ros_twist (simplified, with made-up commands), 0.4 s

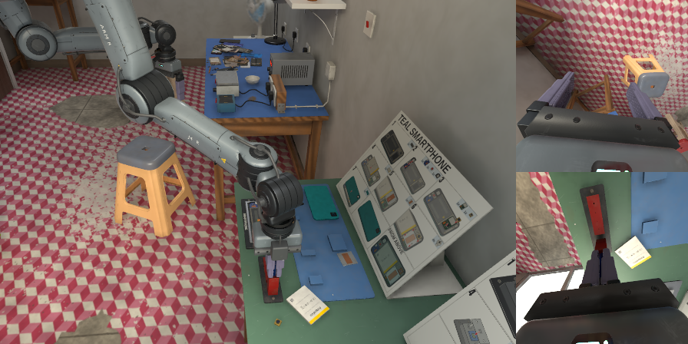R 67 -646 79, 0 0 -100, 64 -76 0, 7. L 462 38 171, 0 0 -100, 0 100 0, 94. Base. Camera -414 -901 721, 69 44 -58, 55 -83 3

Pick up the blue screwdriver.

right_twist: {linear: {x: 0.007, y: 0.006, z: 0.119}, angular: {x: 0.00, y: 0.00, z: 0.04}}
right_gripper: {position: 0.000}
left_twist: {linear: {x: 0.000, y: 0.000, z: 0.000}, angular: {x: 0.00, y: 0.00, z: 0.00}}
left_gripper: {position: 0.094}
cmd_vel: {linear: {x: 0.000, y: 0.000}, angular: {z: 0.000}}
